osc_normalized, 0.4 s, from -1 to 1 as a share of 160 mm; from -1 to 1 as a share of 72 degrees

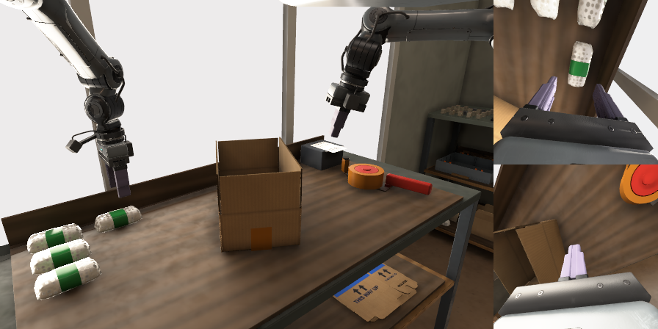R 421 -200 1087, 16 23 -96, -22 -94 -26, 0. L 518 372 979, -1 0 -100, 96 30 -1, 70. Base. Camera -332 300 1325, 89 -29 -35, -32 -95 -3

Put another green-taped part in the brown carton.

[0.000, 0.000, 0.000, 0.000, 0.000, 0.000, 1.00, 0.009, 0.016, -0.005, 0.001, -0.004, 0.001, -0.49, 0.000, 0.000, 0.000]
